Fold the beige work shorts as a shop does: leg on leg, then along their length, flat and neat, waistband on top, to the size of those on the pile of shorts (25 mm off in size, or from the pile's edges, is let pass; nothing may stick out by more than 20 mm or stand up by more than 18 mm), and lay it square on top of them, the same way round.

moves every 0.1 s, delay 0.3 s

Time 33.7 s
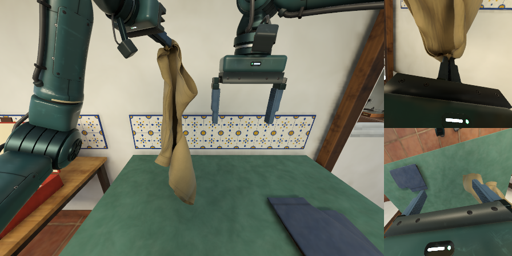C522 R528525321500600500400500500110e582484269 L484478361545528585412500547003e429532307 E500522

hold
hold
hold
hold
hold
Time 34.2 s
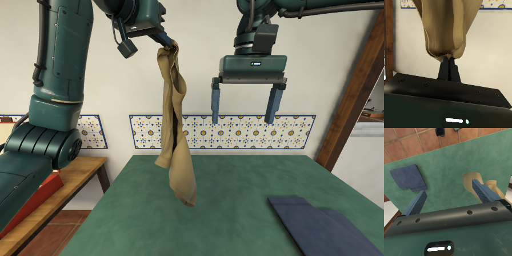C522 R528525321500600500400500500110e582484269 L484478361545528585412500547003e429532307 E500522

hold
hold
hold
hold
hold
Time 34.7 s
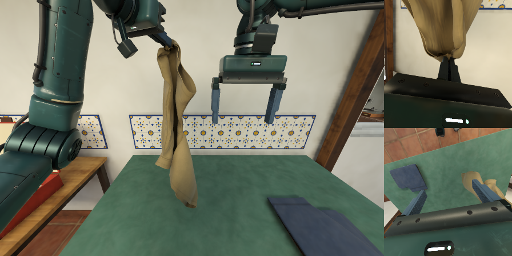C522 R528525321500600500400500500110e582484269 L484478361545528585412500547003e429532307 E500522

hold
hold
hold
hold
hold
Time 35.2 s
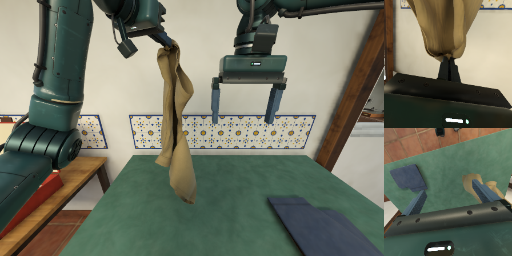C522 R528525321500600500400500500110e582484269 L484478361545528585412500547003e429532307 E500522

hold
hold
hold
hold
hold
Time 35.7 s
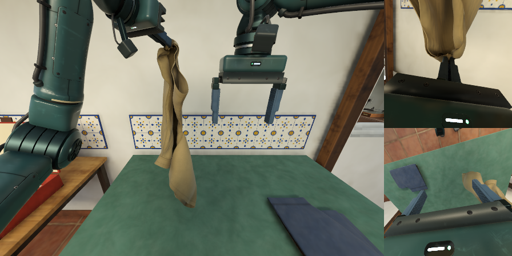C522 R528525321500600500400500500110e582484269 L484478361545528585412500547003e429532307 E500522

hold
hold
hold
hold
hold
